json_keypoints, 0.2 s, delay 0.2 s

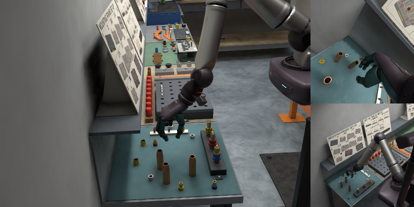R 549 87 126, 0 0 -100, 100 6 0, 27, tips 15 26 125, 23 67 125, 6 68 125, -10 41 66, -22 40 59. Base. Camera 650 1075 753, -5 -89 -45, -100 8 -6
{"arm": {"points": [549.6, 86.7, 246.2, 525.7, 85.1, 126.3, 572.4, 88.0, 126.1], "thumb": [15.1, 25.7, 124.6], "index": [23.5, 67.4, 125.4], "middle": [5.8, 67.7, 125.0], "ring": [-10.2, 40.6, 66.1], "little": [-21.8, 39.5, 59.3]}, "base": [0.0, 0.0, 0.000]}

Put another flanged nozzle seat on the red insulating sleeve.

{"arm": {"points": [643.7, 69.0, 209.0, 620.6, 70.2, 88.9, 667.5, 66.9, 89.1], "thumb": [15.1, 25.8, 124.6], "index": [23.5, 67.3, 125.4], "middle": [5.8, 67.6, 125.0], "ring": [-10.3, 40.6, 66.5], "little": [-21.5, 39.5, 58.6]}, "base": [0.0, -0.1, 0.000]}
